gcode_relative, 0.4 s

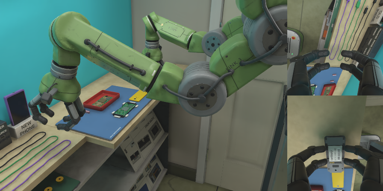R 464 -304 886, 3 -1 -100, -100 1 -3, 41, tips 19 -28 131, 18 29 131, -18 29 131, -18 -28 130. L 476 292 977, 32 8 -95, 90 28 32, 25, tips 18 21 131, 18 -21 131, -18 -20 131, -18 21 131. Camera 13 702 1325, 40 -81 -43, -90 -43 -2

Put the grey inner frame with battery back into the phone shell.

T1 G91 G1 X-3.0 Y68.3 Z25.7 A-0.7 B-12.3 C0.5 S26.4
T1 M100 (thumb) -0.1 1.1 -1.0
T1 M100 (index) 0.0 -1.9 -2.0
T1 M100 (middle) 0.0 -2.0 -2.0
T1 M100 (ring) 0.0 1.0 -2.0
T2 G91 G1 X-0.4 Y0.1 Z0.2
